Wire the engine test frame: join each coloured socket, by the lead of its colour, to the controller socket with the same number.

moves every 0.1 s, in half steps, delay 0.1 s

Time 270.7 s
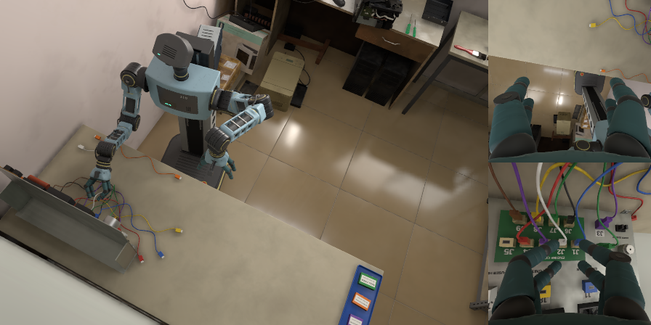C562 R368891401484555418598500480027t519478631i519521631m481521631r481479631e386902510 L502816402500600500404500528112t519566631i519434631m481434631r481566631e543790459

R627512591505430502500r500499500e485512575
R637522576506432503500e490506563
R642530569506432503500e494504550
R645532565506434503500e494500538
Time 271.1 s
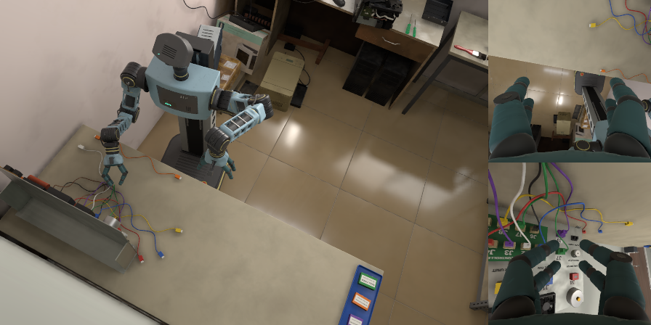C562 R389892417515558420598502519028t518478631i519522631m481522631r481478631e383904524 L501816402500600500404500528112t519566631i519434631m481434631r481566631e543790459

R645534565507434501500e495500528
R645532565507434501500e495500519
R643532566507432501500e498500508
R643532566506432503500e501500497
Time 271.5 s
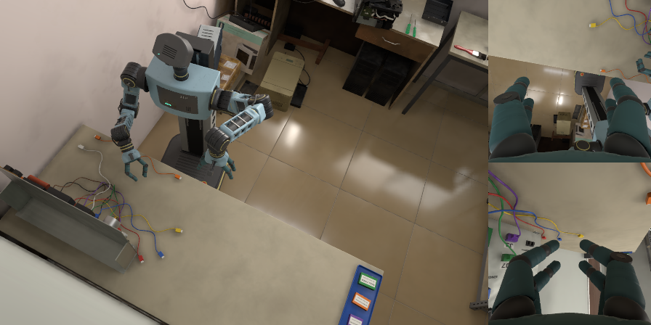C562 R413898428541561433584502554028t518478631i519522631m481522631r481478631e383904530 L501816402500600500404500528112t519566631i519434631m481434631r481566631e543790459

R639532564506434503500e504500486
R633530560505438502500e509502479
R609524551505450502500
R582518539503462501500
